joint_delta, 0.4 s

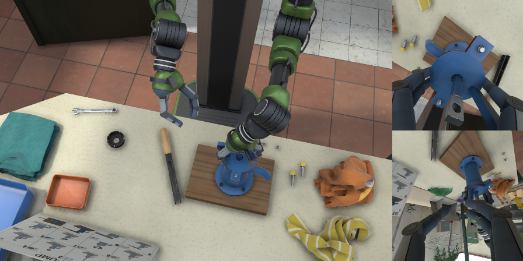R joints -19 -11 126 -21 -60 -100, 515 -54 326, 48 53 -71, -74 67 0, 30, tips 0 -24 146, 12 22 146, -12 23 147. L joints -6 11 92 32 -82 124, 556 116 206, -2 3 -100, 44 -90 -4, 83, tips 0 49 145, 12 -50 146, -12 -52 146. Torso joints 831. Camera 1038 64 1277, -45 -8 -89, -18 98 1

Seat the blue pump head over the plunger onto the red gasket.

R500500499500500500501i500500500m500500500 L500499500501500500511t500507500i500494500m500494500
